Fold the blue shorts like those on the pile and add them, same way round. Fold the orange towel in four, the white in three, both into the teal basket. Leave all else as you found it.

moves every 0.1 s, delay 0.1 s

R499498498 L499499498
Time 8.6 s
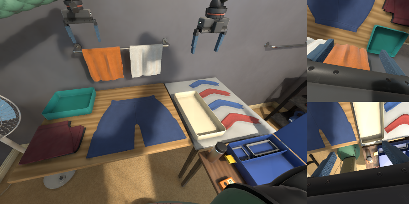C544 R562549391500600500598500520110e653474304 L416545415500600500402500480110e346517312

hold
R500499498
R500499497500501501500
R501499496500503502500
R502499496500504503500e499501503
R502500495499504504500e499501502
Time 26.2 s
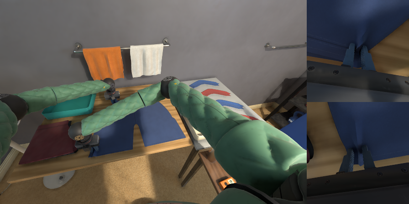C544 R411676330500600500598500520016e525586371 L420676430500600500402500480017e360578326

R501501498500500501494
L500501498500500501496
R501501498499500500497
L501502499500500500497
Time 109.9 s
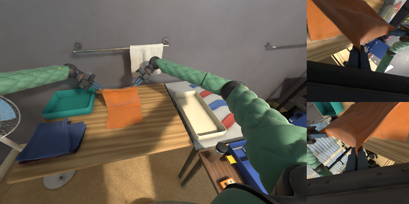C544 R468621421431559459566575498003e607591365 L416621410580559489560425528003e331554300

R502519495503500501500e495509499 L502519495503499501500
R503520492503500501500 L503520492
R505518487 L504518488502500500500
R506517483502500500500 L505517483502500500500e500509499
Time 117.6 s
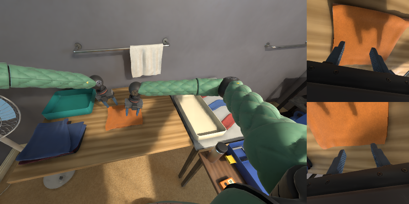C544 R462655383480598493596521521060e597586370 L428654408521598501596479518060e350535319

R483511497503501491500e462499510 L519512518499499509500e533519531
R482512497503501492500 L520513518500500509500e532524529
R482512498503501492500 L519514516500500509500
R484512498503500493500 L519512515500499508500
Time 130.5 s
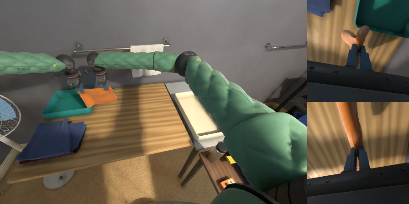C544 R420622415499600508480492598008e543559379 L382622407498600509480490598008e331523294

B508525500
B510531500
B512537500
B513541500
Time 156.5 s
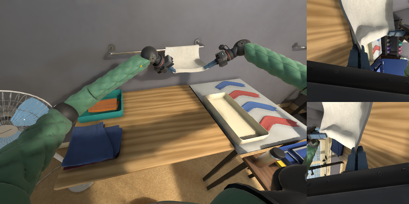C544 R587587428423563502556568548003e676568309 L535587417571563532570432478003e396599340

R503464482485500498500 L502464482486501497500
R503462482488500498500 L502462482487501497500
R503462483489500497500 L503462482489500498500
R503461483489500497500 L502460483490500498500
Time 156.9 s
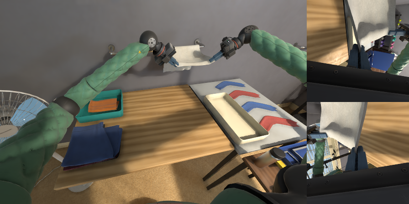C544 R589571420425565489559574533003e675564311 L537572410574565518567426492003e398591344

R502460484490500498500 L502460484490500498500
R501460485490500498500e491494516 L501461486490500497500
R501459486490499498500e490493517 L501460486490500497500
R502461486490499498500e490493517 L501461486490500498500
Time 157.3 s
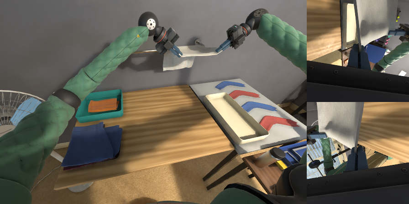C544 R590554414427565479562576521003e673560315 L538555403576564508564424504003e402583347

R502460486490500498500 L501460486490500498500
R502459486491500498500 L502460486491500498500
R501459487493500499500 L501459486493500499500
R500461488495500499500 L500460488496500499500
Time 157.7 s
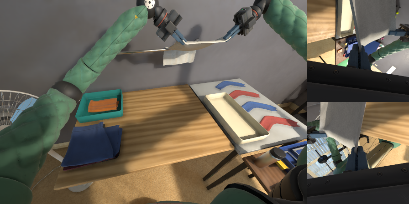C544 R591538408429563469564576511003e671556319 L539538398578563499563423515003e405574350

R500459489497500499500 L499459489497500499500
R499458489498500500500 L499459490497500499500e514480506
R498459489497500500500 L498459489497500499500
R498461488496500499500 L498460488497500499500
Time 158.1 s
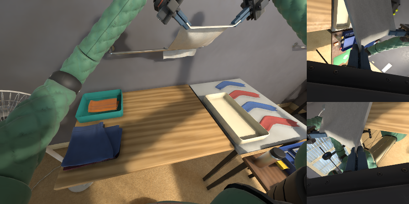C544 R591520404429562466564576507003e668552323 L539520394578562496562423519003e408564352

R497465484496500499500e492490510 L496465483496500499500
R494472478496500499500 L493473477496500499500
R487488472 L487489472
R480506471 L480507472e484518495
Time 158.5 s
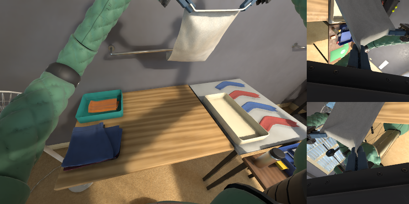C544 R589509397430562463565576503003e668550322 L537509386579561493561424523003e406559352

R477517474e509509488 L475517474e481526493
R477523479 L476523479e482527492
R479527483 L479527483e483527491
R482532487 L481532487e484530490
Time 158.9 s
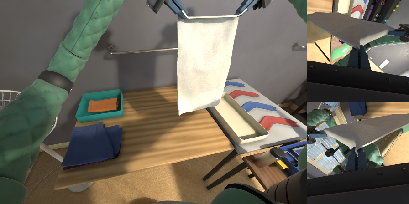C544 R580516387431561463565576503003e673552316 L527517376579561493560424523003e396570348

R485535490 L484533489
R487535491 L486534491
R489533493 L488532493
R492531495 L491530494
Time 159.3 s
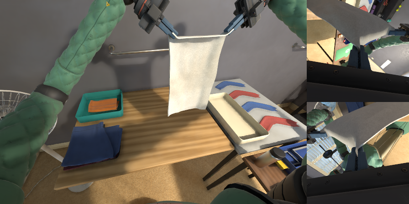C544 R574531383430561462565576503003e676555310 L521532373579561493561424523003e388582343

R494526496 L493525496
R496520497 L496520497
R498513498 L497513498
R499507499 L498506499
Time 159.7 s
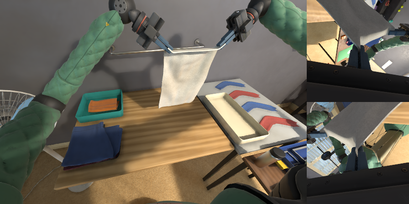C544 R572542382430561463565576503003e678556308 L519542372579561492561424523003e385588340

L498502498
hold
hold
R499498498
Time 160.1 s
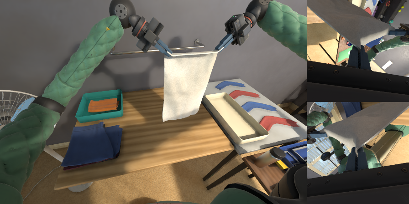C544 R571544382430561463565576503003e678557307 L519544372579561492561424523003e384589339

L499498499
hold
hold
hold
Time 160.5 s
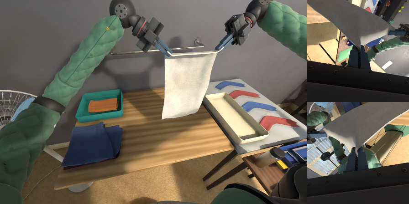C544 R571544382430561463565576503003e678557307 L519544372579561492561424523003e384589339

hold
hold
hold
hold
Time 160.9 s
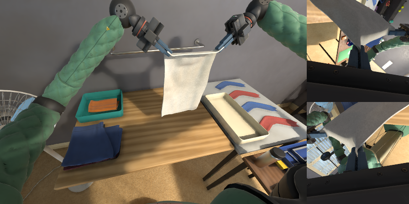C544 R571544382430561463565576503003e678557307 L519544372579561492561424523003e384589339

hold
hold
hold
hold
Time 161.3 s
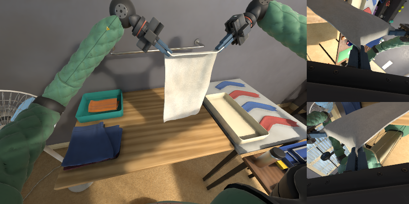C544 R571544382430561463565576503003e678557307 L519544372579561492561424523003e384589339

hold
hold
hold
hold
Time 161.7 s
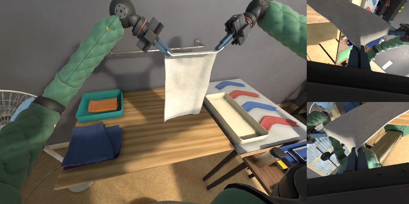C544 R571544382430561463565576503003e678557307 L519544372579561492561424523003e384589339

hold
hold
hold
hold
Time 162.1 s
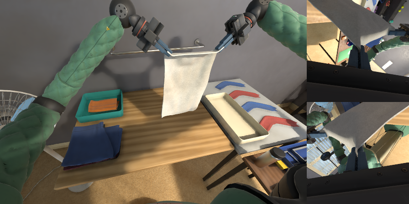C544 R571544382430561463565576503003e678557307 L519544372579561492561424523003e384589339

hold
hold
hold
hold
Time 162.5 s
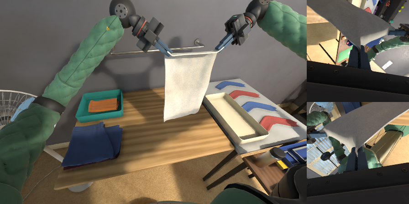C544 R571544382430561463565576503003e678557307 L519544372579561492561424523003e384589339

hold
hold
hold
hold
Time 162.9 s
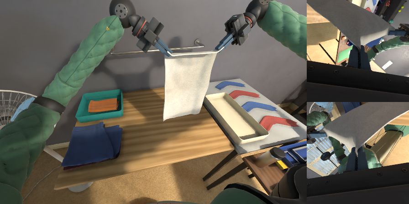C544 R571544382430561463565576503003e678557307 L519544372579561492561424523003e384589339

hold
hold
hold
Le496494500
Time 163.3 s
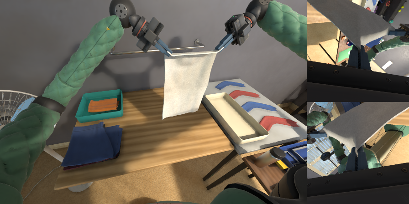C544 R571544382430561463565576503003e678557307 L519544372579561492561424523003e384589339

Le486480499
Le480470498
Le479468497
Le482468497
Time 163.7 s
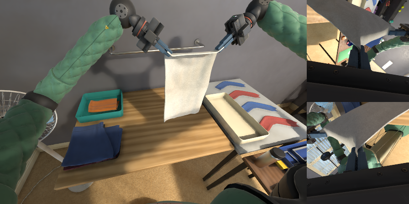C544 R571544382430561463565576503003e678557307 L519544372579561492561424522003e378581338

Le485469497
Le487468497
Le487468496
Le487466495
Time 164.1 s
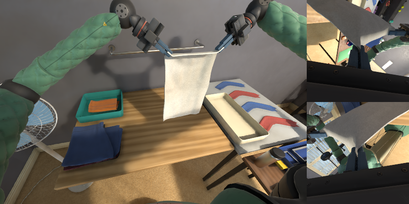C544 R572544382430561463565576503003e678557307 L519544372579561492561424523003e368562336

Le491467496
Le494475497
hold
hold
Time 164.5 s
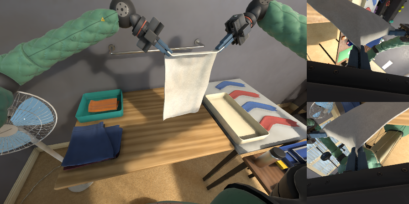C544 R572544382430561463565576503003e678557307 L519544372579561493561424523003e364551333

hold
hold
hold
hold
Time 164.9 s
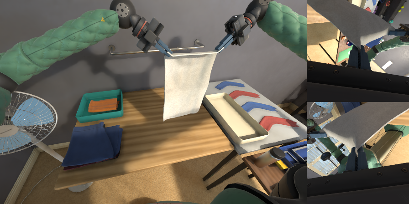C544 R572544382430561463565576503003e678557307 L519545372579561492561424523003e364551333

hold
R499501498 L499501498
R499504499 L499504498499500500500
R498509499499500500500 L499509499
